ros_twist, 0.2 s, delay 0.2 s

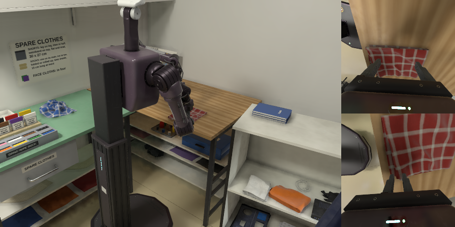R 459 -15 843, 23 3 -97, 96 13 23, 22. L 544 135 892, 3 -21 -98, 99 13 0, 96. Base. Camera -761 -1112 1661, 63 64 -43, 72 -69 2

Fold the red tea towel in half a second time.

right_twist: {linear: {x: 0.000, y: 0.001, z: -0.047}, angular: {x: -0.02, y: 0.19, z: 0.00}}
right_gripper: {position: 0.022}
left_twist: {linear: {x: 0.000, y: 0.000, z: 0.000}, angular: {x: 0.00, y: 0.00, z: 0.00}}
left_gripper: {position: 0.096}
cmd_vel: {linear: {x: 0.000, y: 0.000}, angular: {z: 0.00}}
